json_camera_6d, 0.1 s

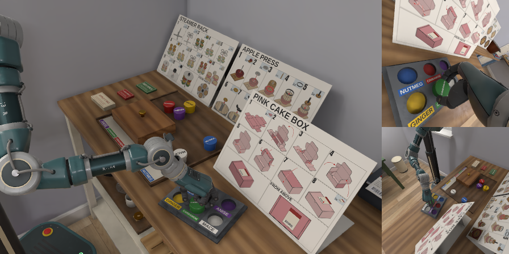R 23 219 981, 1 82 57, 100 1 -3, 42, tips 15 14 124, 24 71 126, 6 71 126, -10 43 56, -22 42 51. Base. Camera 812, 1 -80 -60
{"arm": {"position": [0.023, 0.219, 0.981], "rotation": [0.027, -0.571, 0.821, 1.000, 0.006, -0.029], "gripper": 0.042, "thumb": [0.015, 0.014, 0.124], "index": [0.024, 0.071, 0.126], "middle": [0.006, 0.071, 0.126], "ring": [-0.010, 0.043, 0.056], "little": [-0.022, 0.042, 0.051]}, "base": [0.000, 0.000, 0.000]}

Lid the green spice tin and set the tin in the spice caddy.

{"arm": {"position": [0.023, 0.218, 0.981], "rotation": [0.027, -0.570, 0.821, 1.000, 0.006, -0.029], "gripper": 0.026, "thumb": [0.016, 0.038, 0.119], "index": [0.023, 0.058, 0.122], "middle": [0.006, 0.059, 0.122], "ring": [-0.010, 0.042, 0.056], "little": [-0.021, 0.041, 0.051]}, "base": [0.000, 0.000, 0.000]}
